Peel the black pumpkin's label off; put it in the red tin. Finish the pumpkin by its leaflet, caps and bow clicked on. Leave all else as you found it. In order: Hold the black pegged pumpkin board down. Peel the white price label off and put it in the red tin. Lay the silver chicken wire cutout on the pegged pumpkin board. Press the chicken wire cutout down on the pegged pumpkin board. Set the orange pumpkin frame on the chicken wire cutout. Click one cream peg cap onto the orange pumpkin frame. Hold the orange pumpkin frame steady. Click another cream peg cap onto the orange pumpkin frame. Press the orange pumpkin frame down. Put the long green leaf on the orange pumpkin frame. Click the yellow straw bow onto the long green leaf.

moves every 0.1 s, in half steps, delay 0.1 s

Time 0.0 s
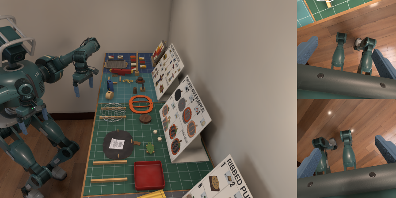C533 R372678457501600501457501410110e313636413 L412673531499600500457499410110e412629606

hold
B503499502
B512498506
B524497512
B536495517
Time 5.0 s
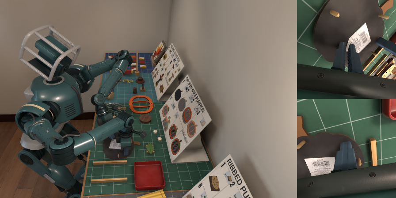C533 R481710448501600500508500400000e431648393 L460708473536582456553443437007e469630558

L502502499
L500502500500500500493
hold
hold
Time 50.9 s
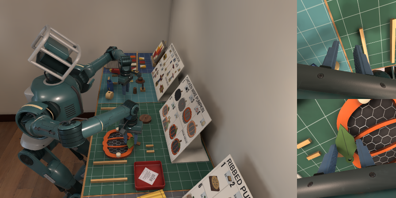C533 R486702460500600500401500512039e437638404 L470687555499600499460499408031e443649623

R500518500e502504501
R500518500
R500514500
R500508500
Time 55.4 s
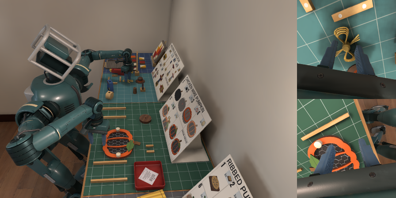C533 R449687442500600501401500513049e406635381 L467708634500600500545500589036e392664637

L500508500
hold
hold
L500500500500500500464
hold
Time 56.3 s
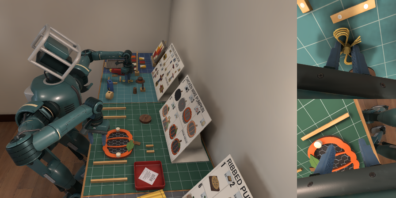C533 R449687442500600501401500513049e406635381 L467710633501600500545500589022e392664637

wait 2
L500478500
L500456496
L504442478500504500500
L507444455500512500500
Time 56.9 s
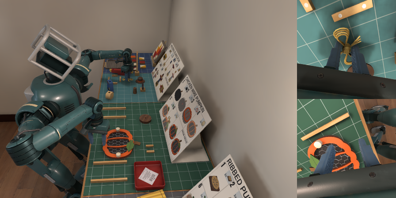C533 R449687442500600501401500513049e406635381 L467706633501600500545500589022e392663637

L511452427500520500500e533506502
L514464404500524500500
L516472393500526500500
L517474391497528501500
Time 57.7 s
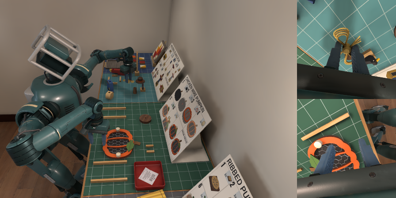C533 R449687442500600501401500513049e406636381 L471691596501600500572499569022e413663636

L516498386499528502500
L516498386497530501500e594490462
L516498388498530499500e594484453
L516498388500528500500e591482448
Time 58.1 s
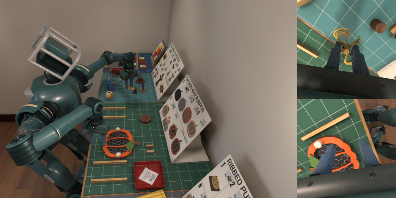C533 R449687442500600501401500513049e406636381 L474690572500600500585500552022e434661630

L516500388500528500500e591486437
L516500388498528499500e587484426
L516500388498528499500e577476423
L516500388498528499500e571474416
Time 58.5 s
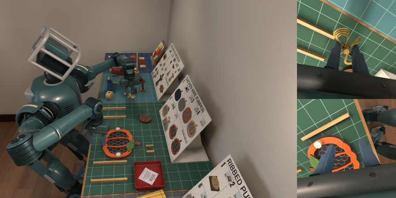C533 R449688442500600501401500513049e406636381 L477690549500600500594500534022e453658616

L516500386500530500500e565472411
L516498388500530500500e555468410
L515500390498528499500e546472404
L515500390498528499500
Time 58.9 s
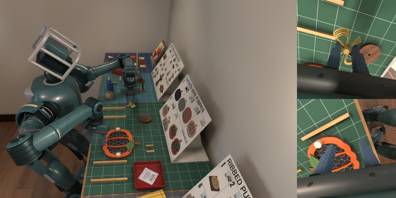C533 R449688442500600501401500513049e406636381 L480690525500600501599500513022e467652596

L517506391498528499500
L517512391501528498500
L517520391501528498500
L514524392498528499500
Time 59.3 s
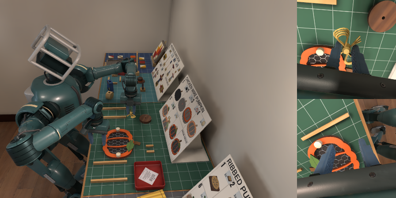C533 R449687442500600501401500513049e406636381 L482691501500600501600500492022e474649574

L516526393498528499500
L515526394498528499500
L514524409500524500500
L512520430500518500500
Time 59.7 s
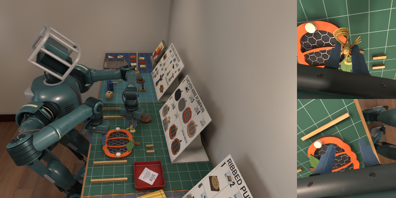C533 R449687442500600501401500513049e406636381 L485696478500600500596500472022e476652552

L509510461498510499500
hold
L502500501
hold
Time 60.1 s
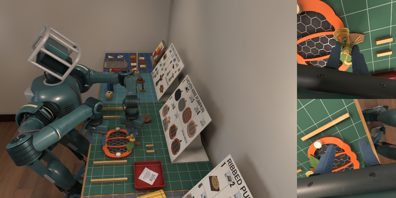C533 R449687442500600501401500513049e406636381 L486698468500600500593500464022e474653542

L500502500
L500508500500502500500
L498514499
L496518499
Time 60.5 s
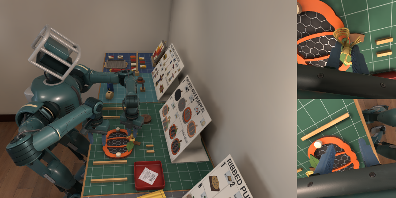C533 R449687442500600501401500513049e406636381 L486699468500600500593500463022e474653542

L496522499497500501500
L498522499
L499522502
L500522500
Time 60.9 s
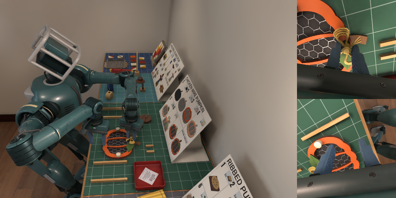C533 R449687442500600501401500513049e406636381 L486703468499600499593500463022e475656542

L500524500
L500526500
L500530500
L500520500
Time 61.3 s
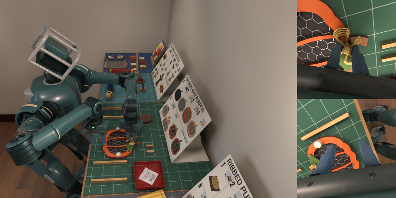C533 R449687442501600501401500513049e406636381 L486705468500600498593499463022e475657543

L500508500
L500498500
L500488500
L500486500
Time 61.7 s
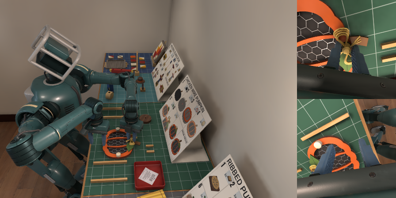C533 R449688442500600501401500513049e406636381 L486705468500600499593500463022e475657542

hold
hold
hold
L500502500
L500506500
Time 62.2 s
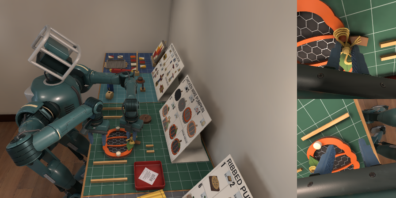C533 R449687442500600501401500513049e406636381 L486704468500600499593500463022e475656543

L500508500
L500508500500502500510
hold
hold
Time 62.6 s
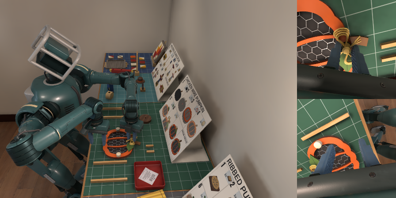C533 R449687442500600501401500513049e406636381 L486705468500600499593500463022e475656543

hold
L497498501
L499484504
L497464507
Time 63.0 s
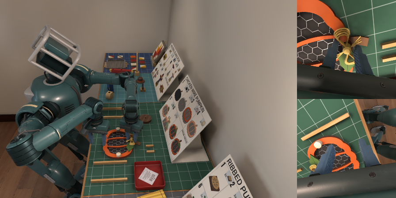C533 R449687442500600501401500513049e406636381 L485705468500600499593500462032e475657543

L490450526
L482446547
L476448566
L471452579501498503500
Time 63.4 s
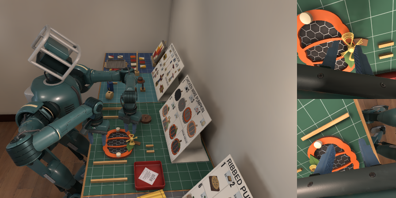C533 R449687442500600501401500513049e406636381 L483695475500600499593499462032e475652548

L468456588
L468460588e491468584
L471470575e485462578
L477480560e485474561
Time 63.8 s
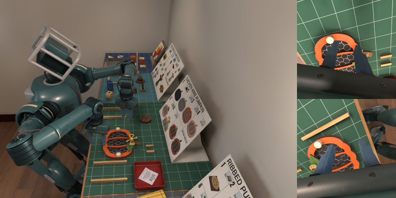C533 R449687442500600501401500513049e406636381 L477686493500600499593500463032e475647565

L486490535
hold
hold
hold
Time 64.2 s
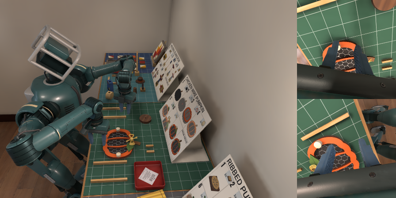C533 R449687442500600501401500513049e406636381 L474684500499600499593500463032e473644574

hold
hold
hold
hold
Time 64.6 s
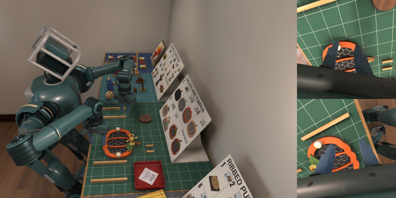C533 R449687442500600501401500513049e406636381 L474684500499600499593501463032e473644573

hold
hold
hold
hold
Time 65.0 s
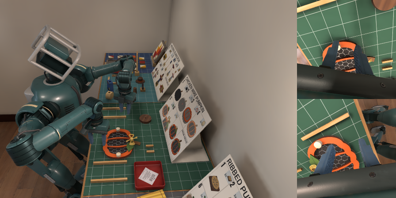C533 R449687442500600501401500513049e406636381 L474684500499600499593501463032e473644573

done
